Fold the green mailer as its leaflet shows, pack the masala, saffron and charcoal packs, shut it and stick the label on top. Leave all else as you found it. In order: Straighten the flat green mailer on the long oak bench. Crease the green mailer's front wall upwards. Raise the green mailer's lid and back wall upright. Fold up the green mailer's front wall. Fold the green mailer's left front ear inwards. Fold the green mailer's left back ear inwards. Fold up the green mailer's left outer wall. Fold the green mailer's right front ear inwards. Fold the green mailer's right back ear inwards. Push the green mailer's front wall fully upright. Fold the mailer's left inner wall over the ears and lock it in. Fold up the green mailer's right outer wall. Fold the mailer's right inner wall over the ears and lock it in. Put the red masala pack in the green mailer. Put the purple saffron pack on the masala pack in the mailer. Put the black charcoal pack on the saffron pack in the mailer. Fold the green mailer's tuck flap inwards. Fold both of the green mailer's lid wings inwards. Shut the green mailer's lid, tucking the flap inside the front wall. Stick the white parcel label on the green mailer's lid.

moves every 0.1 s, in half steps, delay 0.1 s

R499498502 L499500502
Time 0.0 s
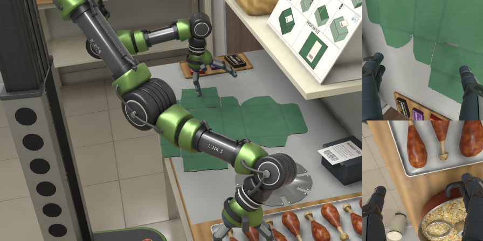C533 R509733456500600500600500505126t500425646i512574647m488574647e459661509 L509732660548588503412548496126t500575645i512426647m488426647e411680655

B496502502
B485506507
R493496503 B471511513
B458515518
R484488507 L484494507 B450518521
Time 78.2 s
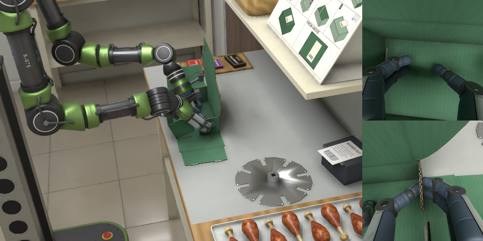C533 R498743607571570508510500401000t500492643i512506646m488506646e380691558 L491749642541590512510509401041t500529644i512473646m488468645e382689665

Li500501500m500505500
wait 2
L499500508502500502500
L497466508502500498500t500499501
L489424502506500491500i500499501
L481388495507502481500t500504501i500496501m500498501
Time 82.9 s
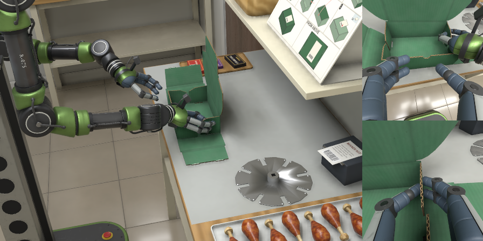C533 R499743608589545510512498401000t500492643i512506647m488506644e375691556 L454724638580559490491496401045t500531645i512470647m488470647e327684672

L519458631488494535500
L523464631488496535500
L529472632486496536500
L546488629486498536500
L561502625484500536500
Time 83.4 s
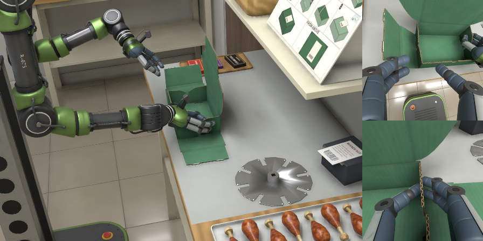C533 R499743608589545510512498401000t500492643i512506647m488506644e375691556 L457715665564575486496485401045t500531645i512470647m488470647e343688660

L576518618482502534500
L585526609481504531500
L588532604479504529500
L586532595482504525500
L560524567487502518500
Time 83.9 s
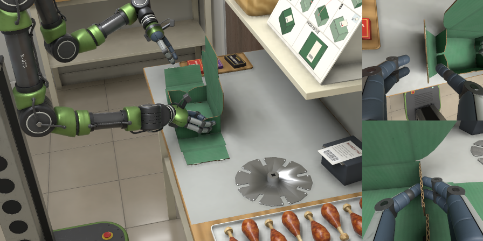C533 R499743608589545510512498401000t500492643i512506647m488506644e375691556 L474720692542586472499469405045t500531645i512470647m488470647e381688680

L531512533
L511504510
hold
L500500498
hold
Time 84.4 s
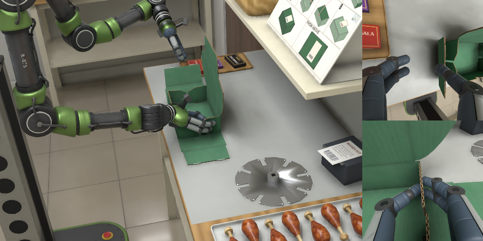C533 R499743608589545510512498401000t500492643i512506647m488506645e375691556 L479722698537587468501465406045t500531645i512470647m488470647e388686684

L495516507498500502500t500508500i500492500m500492500
L487544520493498505500
L485568518489498504500t500506500
L491582494488498500500
L496564473488500498500
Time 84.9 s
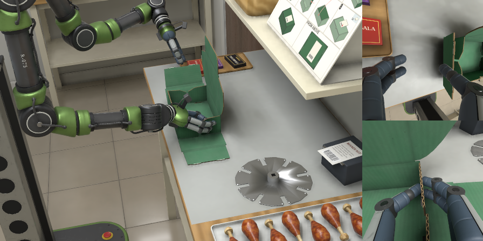C533 R499743608589545510512498401000t500492643i512506647m488506645e375691556 L477729700536586464502461408059t500539645i512463647m488463647e388686686

L496526463490502496500
L498490451493504495500
L503468434492504489500
L510462416489506482500
L512466405487506478500
